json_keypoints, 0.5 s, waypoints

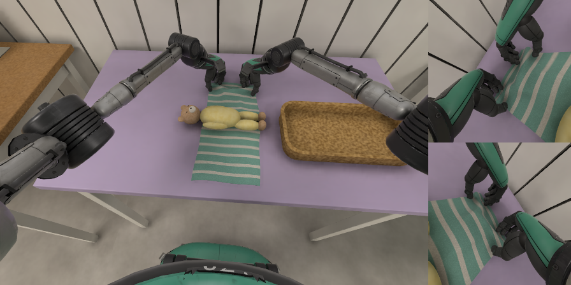R 675 -63 15, 2 0 -100, 85 53 1, 34, tips 14 21 124, 21 70 126, 4 70 125, -12 70 122, -28 73 109. L 684 57 16, 2 0 -100, -84 54 -1, 31, tips 13 -23 125, 21 -69 125, 4 -69 126, -12 -69 122, -28 -74 110. Base. Camera 129 7 498, 54 6 -84, 9 -100 -1
{"right": {"points": [673.0, -62.5, 135.1, 652.1, -76.8, 14.8, 697.7, -48.6, 15.5], "thumb": [13.6, 21.0, 124.1], "index": [20.8, 69.6, 125.5], "middle": [4.1, 69.6, 125.0], "ring": [-12.3, 69.8, 121.8], "little": [-27.7, 73.4, 109.4]}, "left": {"points": [681.6, 57.3, 135.7, 662.0, 71.3, 15.4, 705.1, 43.3, 16.1], "thumb": [13.3, -22.7, 124.7], "index": [20.9, -69.2, 125.2], "middle": [4.3, -68.8, 125.6], "ring": [-12.5, -69.4, 121.9], "little": [-27.8, -74.3, 109.5]}, "base": [0.0, 0.0, 0.000]}

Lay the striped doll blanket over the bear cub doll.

{"right": {"points": [665.6, -58.8, 131.8, 652.9, -67.9, 11.4, 683.9, -48.8, 12.2], "thumb": [14.9, 28.2, 124.0], "index": [20.8, 57.8, 125.6], "middle": [4.2, 59.7, 125.1], "ring": [-12.4, 60.0, 121.8], "little": [-27.8, 63.2, 109.4]}, "left": {"points": [673.6, 54.2, 131.3, 663.5, 62.3, 11.0, 690.0, 45.1, 11.8], "thumb": [14.5, -32.9, 124.7], "index": [20.9, -59.7, 125.3], "middle": [4.3, -57.0, 125.7], "ring": [-12.5, -57.6, 122.0], "little": [-28.0, -63.9, 109.6]}, "base": [-0.1, 0.1, 0.000]}
